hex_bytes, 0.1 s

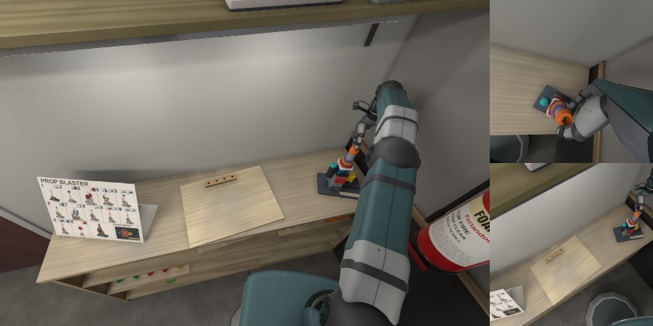R 455 639 603, -22 80 -56, 30 60 74, 26, tips 15 18 125, 15 75 126, 6 43 74. Base. Head 11 51. Camera 927, 0 78 63, 100 0 0

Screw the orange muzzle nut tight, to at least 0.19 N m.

80D7FF80A7FE686609BAB800800800800800800800800800800800800800800
